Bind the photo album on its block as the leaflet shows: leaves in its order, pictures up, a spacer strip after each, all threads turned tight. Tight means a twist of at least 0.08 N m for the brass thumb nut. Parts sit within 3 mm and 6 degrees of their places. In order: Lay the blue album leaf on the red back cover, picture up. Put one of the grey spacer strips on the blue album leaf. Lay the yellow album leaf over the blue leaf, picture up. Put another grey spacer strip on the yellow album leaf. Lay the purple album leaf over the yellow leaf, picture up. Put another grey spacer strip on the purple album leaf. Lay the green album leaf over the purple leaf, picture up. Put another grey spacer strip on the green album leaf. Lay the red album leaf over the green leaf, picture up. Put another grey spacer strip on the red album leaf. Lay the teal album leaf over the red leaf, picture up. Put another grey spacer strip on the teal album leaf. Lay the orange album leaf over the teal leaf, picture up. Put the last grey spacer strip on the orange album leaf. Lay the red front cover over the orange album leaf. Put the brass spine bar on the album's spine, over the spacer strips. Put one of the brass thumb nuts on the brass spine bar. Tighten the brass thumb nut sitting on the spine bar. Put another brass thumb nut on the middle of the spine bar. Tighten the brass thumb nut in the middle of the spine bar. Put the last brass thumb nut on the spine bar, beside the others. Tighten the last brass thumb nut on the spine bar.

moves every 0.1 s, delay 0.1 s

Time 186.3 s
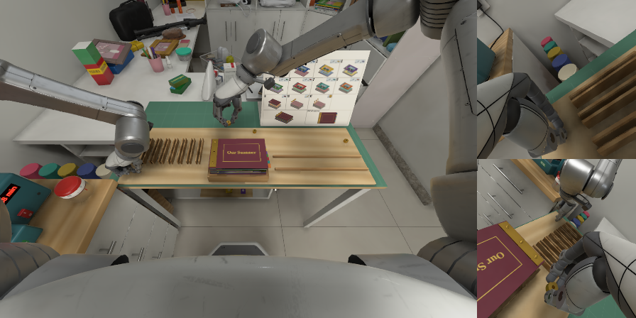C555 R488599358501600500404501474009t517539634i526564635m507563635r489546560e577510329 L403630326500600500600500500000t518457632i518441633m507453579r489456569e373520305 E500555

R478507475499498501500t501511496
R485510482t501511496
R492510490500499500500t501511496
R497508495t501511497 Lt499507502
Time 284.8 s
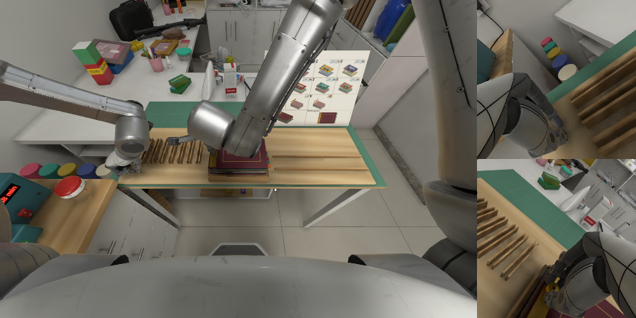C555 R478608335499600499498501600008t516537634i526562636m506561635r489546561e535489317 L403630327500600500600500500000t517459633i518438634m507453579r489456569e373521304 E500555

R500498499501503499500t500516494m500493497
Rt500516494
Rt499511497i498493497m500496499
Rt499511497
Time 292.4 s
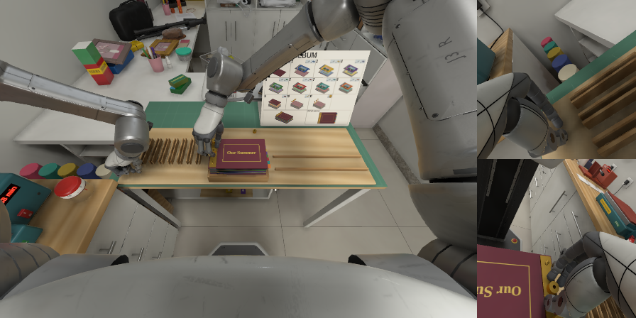C555 R478608335499600501457501410020t516532634i526568635m507569635r489543571e554510331 L403630326500600500600500500000t517459633i518438634m507453579r489456569e373521304 E500555

R498499499499442498500
R499499499500462498500
R499499498500484499500
R500499498500497499500 L501504499
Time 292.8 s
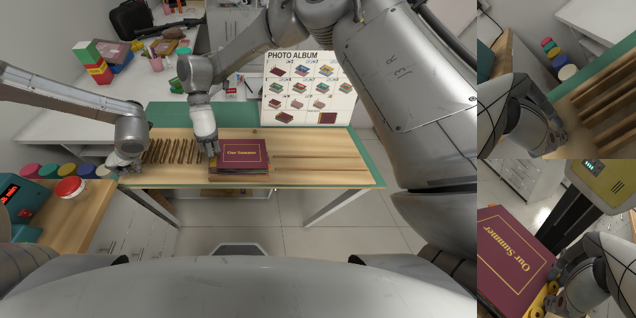C555 R478608335500600500522500402020t516532634i526568635m507569635r489544571e537516331 L403630326500600500600500500000t517459633i518439634m507453579r489456569e373521304 E500555

hold
Ri500499500m500499500
R500499499500501500500t500503500i500495500m500496500
R500500499500503500500
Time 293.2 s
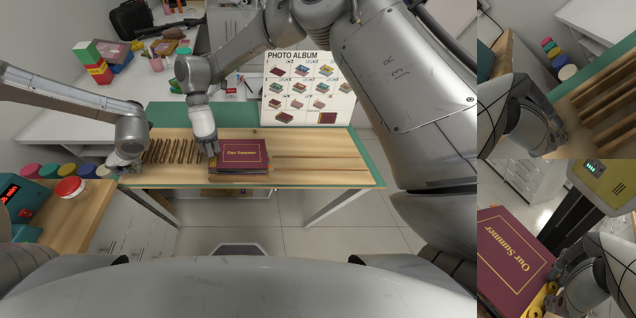C555 R478608335500600500522500403020t516532634i526568635m507568635r489544571e535516330 L403630326500600500600500500000t517459633i518438634m507453579r489456569e373521304 E500555

R501500500500505500500i500495500m500496500
R501500500500509500500t500503501i499500500m500496500
R501499500500522500500m500496500e516497502
R501499499500535500500t501503501m500501500
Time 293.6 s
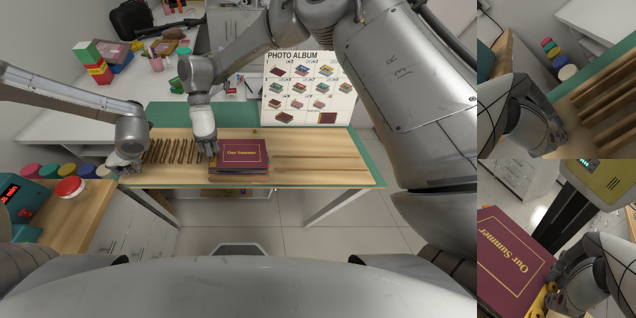C555 R478608335501600500512500401012t516536634i526565636m507564635r489544571e537516331 L403630326500600500600500500000t517459633i518438634m507453579r489456569e373521304 E500555

R501499499501549501500t501506500
R502500499501558501500t500503499i500498499m500499499
R502499499500562501500t501509497i500495499m500495499r500500499e551484497
R502499498500563501500t501515494i499492497m500491497r500500497
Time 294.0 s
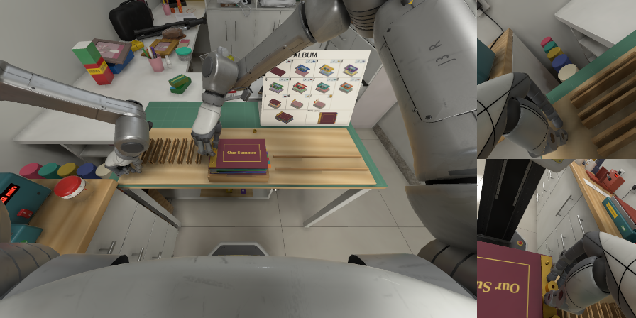C555 R478608335501600501444501417012t516537635i525565635m507564635r489544571e552511331 L403630326500600500600500500000t517459633i518438634m507453579r489456569e373521304 E500555

R501499498500563502500t502519493i499491497m500491497
R501498497500563502500t502518494i498491497m500494498r500500497
R501498497500562501500t502519493m500496498r500500497
R500498496501563501500t502519493r500500497
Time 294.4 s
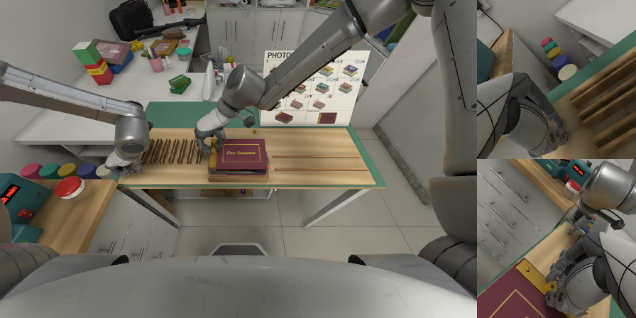C555 R477608335501600499400501491008t516538634i526564635m507559634r489544568e566503327 L402630326500600500600500500000t517459633i518438634m507453579r489456569e372521304 E500555

R499498496501563500500t502519493r500500497
R499498496501562500500t502519494m499497499r500501497e466485494 L500505499
R498498497501562500500t502519494r500501497e449484492
R497498497502563500500t502519494r500501497
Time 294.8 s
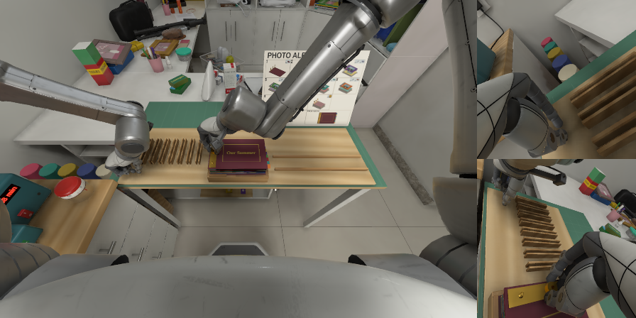C555 R478608335500600499430501572008t516538634i525564635m507559634r489544564e561496324 L402630326500600500600500500000t517459633i518438634m507453579r489456569e372521304 E500555

R497499498502562499500t502519493e428484481
R497499498501558498500t502519493r500501498
R497498498501538498500t502519493
Rt501518493r500501499
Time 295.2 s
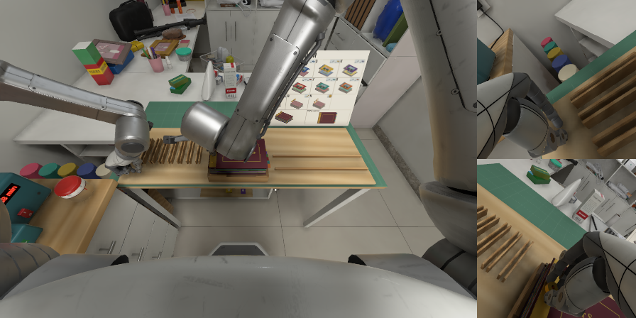C555 R478608334500600499506501600008t516538634i525564635m506559635r489545561e537490319 L403630327500600500600500500000t517459633i518438634m507453579r489456569e373521305 E500555

Rt501518494
R498498500501500500500t501518494 L501504499
Rt501518494
Rt501518494
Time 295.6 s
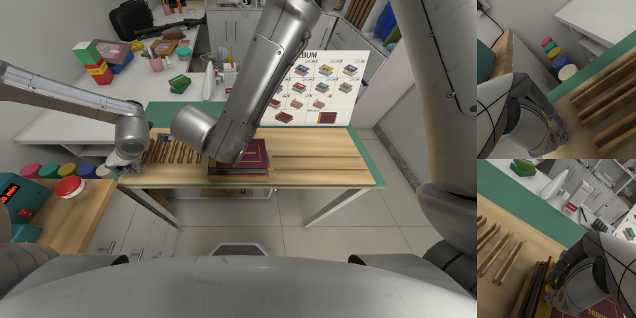C555 R478608334500600500512500599008t516538634i525564635m506559635r489546560e532490317 L403630327500600500600500500000t517459633i518438634m507453579r489456569e373521304 E500555

R500499499500500500500t501518494
Rt501518494
Rt501518494i499490497
Rt501517494
R501499499t501517494
Rt500517494
R500500500t500517494
